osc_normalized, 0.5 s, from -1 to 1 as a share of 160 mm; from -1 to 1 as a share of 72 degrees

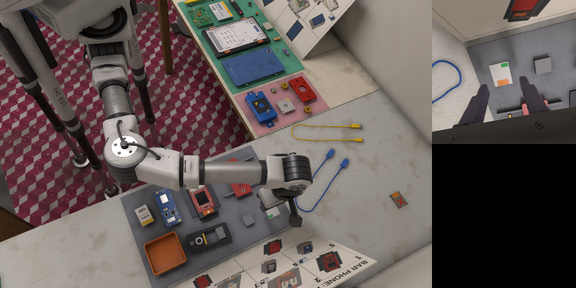R 830 21 51, -1 1 -100, -42 -91 0, 49. Camera 855 -331 910, -27 40 -88, 76 65 6

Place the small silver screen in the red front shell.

[0.022, 0.009, -0.050, 0.000, 0.000, 0.000, 0.10]
